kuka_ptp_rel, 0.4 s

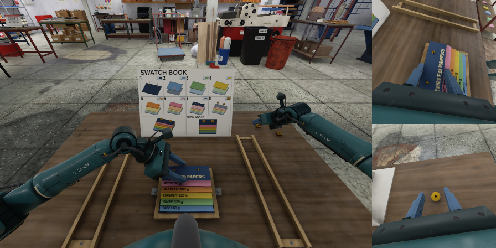R joints 55 49 -55 74 -124 48 14, 665 -361 40, 68 8 -73, 13 -99 2, 48. L joints 41 38 -53 117 -102 67 -30, 382 15 58, 1 -71 -71, -100 -1 0, 51. Torso joints 399. Base. Head 0 39. Camera 115 0 478, 77 0 -64, 0 -100 0

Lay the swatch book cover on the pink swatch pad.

R: PTP_REL {A1 -0.32, A2 -0.42, A3 -0.11, A4 -0.80, A5 -0.08, A6 -0.69, A7 -0.31}
L: GRIP(61.7)
